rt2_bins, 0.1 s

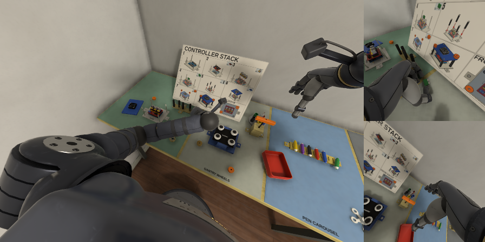R 524 -158 1093, 0 0 -100, 100 0 0, 96, tips 15 -12 123, 21 106 124, 4 106 125, -13 107 122, -28 104 102. L 551 125 824, 47 -18 -87, -35 -94 0, 17, tips 17 -25 107, 17 -69 108, 6 -43 74, -10 -40 66, -21 -39 60. Head 27 53. Camera 116 33 1361, 53 27 -80, 45 -89 0

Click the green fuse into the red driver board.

0 128 128 128 128 128 128 0 128 128 128 128 128 128 128 128 128 128 128 128 128 128 128 128 128 128 128 128 128 221 128 124 128 128 132 128 128 128 128 128 128 128 128 128 128 128 128
